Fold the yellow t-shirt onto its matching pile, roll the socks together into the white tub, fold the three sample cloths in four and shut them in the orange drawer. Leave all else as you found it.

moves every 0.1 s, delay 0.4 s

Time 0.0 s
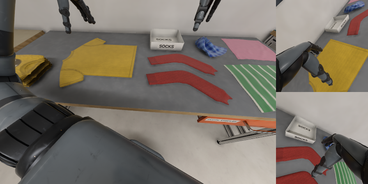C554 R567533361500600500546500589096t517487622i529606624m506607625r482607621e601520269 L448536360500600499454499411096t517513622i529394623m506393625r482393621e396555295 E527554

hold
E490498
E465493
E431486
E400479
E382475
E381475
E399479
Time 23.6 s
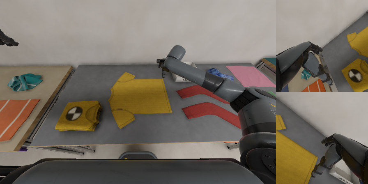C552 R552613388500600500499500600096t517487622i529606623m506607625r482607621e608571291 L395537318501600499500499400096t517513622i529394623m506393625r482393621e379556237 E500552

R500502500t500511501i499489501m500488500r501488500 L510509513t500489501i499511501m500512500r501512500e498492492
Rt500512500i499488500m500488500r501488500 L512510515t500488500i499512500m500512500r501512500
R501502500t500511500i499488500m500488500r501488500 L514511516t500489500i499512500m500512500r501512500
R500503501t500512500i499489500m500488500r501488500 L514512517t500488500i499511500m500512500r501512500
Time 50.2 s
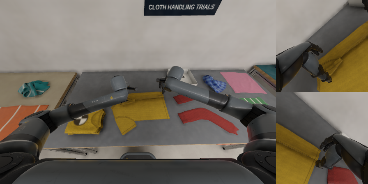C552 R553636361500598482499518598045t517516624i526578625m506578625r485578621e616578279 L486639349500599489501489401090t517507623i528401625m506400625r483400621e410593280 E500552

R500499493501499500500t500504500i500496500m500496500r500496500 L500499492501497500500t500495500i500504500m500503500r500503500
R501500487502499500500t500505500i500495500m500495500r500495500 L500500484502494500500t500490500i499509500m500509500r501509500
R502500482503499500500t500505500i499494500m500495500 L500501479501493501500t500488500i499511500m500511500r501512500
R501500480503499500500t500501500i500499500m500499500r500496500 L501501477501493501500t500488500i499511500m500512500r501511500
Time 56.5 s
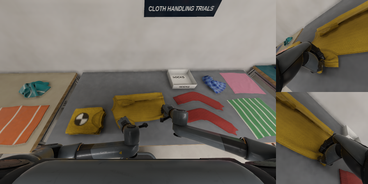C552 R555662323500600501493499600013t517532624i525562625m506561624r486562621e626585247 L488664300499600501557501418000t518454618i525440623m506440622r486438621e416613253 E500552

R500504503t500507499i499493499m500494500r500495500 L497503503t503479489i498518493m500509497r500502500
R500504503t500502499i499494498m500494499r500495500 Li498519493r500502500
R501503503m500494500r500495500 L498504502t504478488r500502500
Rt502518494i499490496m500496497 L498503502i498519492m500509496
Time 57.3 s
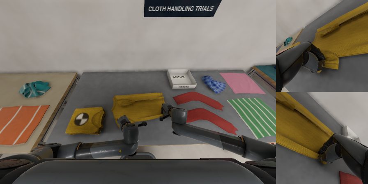C552 R555662325500600501493499600000t516535625i524551625m506551625r487550621e625586248 L487664301499600501557501418000t517455619i525441624m506442623r487444621e415612254 E500552

hold
Li498520491
Lt504476487i498521491m500510496r500501500
hold
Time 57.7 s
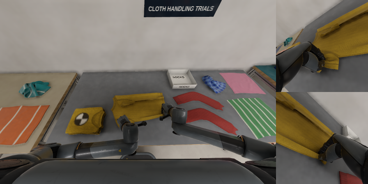C552 R555662326500600500493500600000t515539624i524551625m506552625r487548621e625586248 L487664302499600501557501418000t517454619i525441624m506442624r487446621e415612254 E500552

R501502501 L499501502499500500500
R501499501498500500500 L499495503498502499500
R501496502497500500500 L499490505497503498500m500511495
R500494503497501500500 L500485506496504498500i498522491
R499492503497501500500 L499484507496505498500
R500493502496500499500 L499485508496505498500t504475486r500501500
R500494503495500499500 L499486509496506497500i498522490
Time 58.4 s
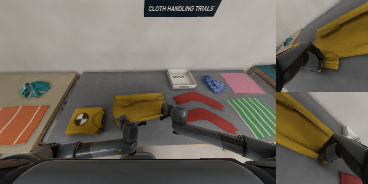C552 R555662325500600499493501600000t515539624i524551625m506552625r487548621e625586248 L486663302500600500556500417000t517454620i525441625m506442624r487447621e415612254 E500552

R500494504494500500500 L499486511495507497500e491490510
R500494504494500500500 L499486513494508497500
R500494504494500499500 L499486515494509497500
R499493505493500499500 L498485517493510498500
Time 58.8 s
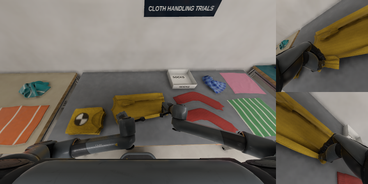C552 R555659326500600494494506600000t515540624i524551625m506552625r487548621e626584251 L486657305503600494550493414000t517454620i525441625m506443624r487447621e412609256 E500552

R499493506492500500500 L498484519493511498500
R500494507491500500500 L498485522492513497500
R500494507490500499500 L499486525491514497500
R499494508490500499500 L499488526490514498500
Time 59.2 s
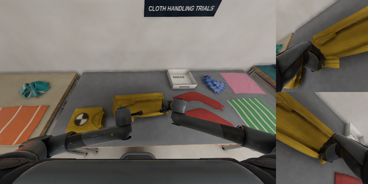C552 R555657327501599485494515599000t515540624i524551625m506552625r487548621e626582255 L486651310506599485539484409000t517454620i525441625m506443624r487448621e409605260 E500552

R499496509491500499500 L499491526490514499500m500511495
R500498509491500499500 L499494525491514499500
R500499508491500500500 L499498524492513499500e505488521
R500499508492500500500t507538479 L500501523492513500500
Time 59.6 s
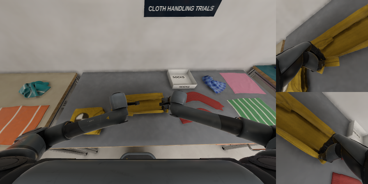C552 R555654329502596472494528596000t515540624i524551625m506552625r487548621e624580262 L485644319506596472521472406000t517454620i525441625m506443624r487448621e407601267 E500552

R499500509492500499500 L500503522492513500500
R499501509492500499500 L500504521493512500500
R499501508493500499500 L499505520493511501500
R500500508494500499500 L500505518493510501500
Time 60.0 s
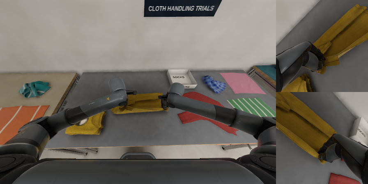C552 R555652333502591459494541591000t515540624i524551625m506553625r487548621e621580268 L484642329500591458501458409000t517454620i525441625m506443624r487448621e409596276 E500552

R500501507494500500500 L500506515494509501500
R500501507494500500500 L500508513495508501500
R500502507494500499500 L501509513495507502500
R499503506495500499500 L501510512495506502500
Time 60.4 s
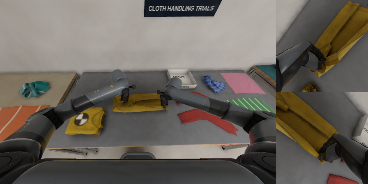C552 R554652336503586449495551586000t515540624i524551625m506553625r487548621e617581275 L484643338490585449485448416000t517454620i525441625m506443624r487448621e415592284 E500552

R499504505495500500500 L500511510496505501500
R500504505496500500500e493499509 L500511509497505501500
R500504505496500500500 L500511508497504501500
R500504504497500500500 L501511506497503501500
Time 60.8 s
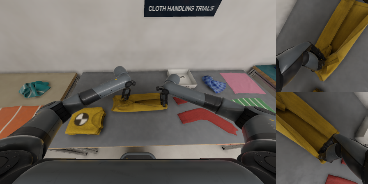C552 R554653339504581441495559580000t515541624i524551625m506553625r487548621e613582280 L484647344482580443477440423000t517454620i525441625m506443624r487448621e421590291 E500552

R500504503497500499500 L500510506497503501500
R500502503 L500506504498502501500
L500503501
hold
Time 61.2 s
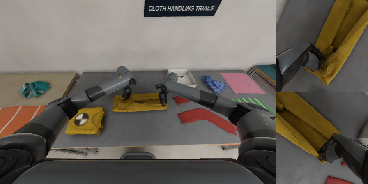C552 R554654341504576436495565576000t515541624i524551625m506553625r487548621e609582283 L484651348476576440472435429000t517454620i525441625m506443624r487448621e427589294 E500552

R500500499
hold
hold
hold
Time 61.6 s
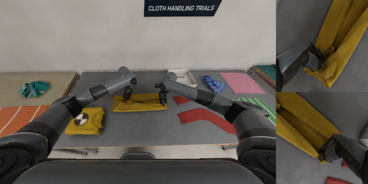C552 R554655342505574433495567574000t515541624i524551625m506553625r487548621e607582285 L484654350473574438471432432000t517454620i525441625m506443624r487448621e431589296 E500552

hold
hold
hold
hold
hold
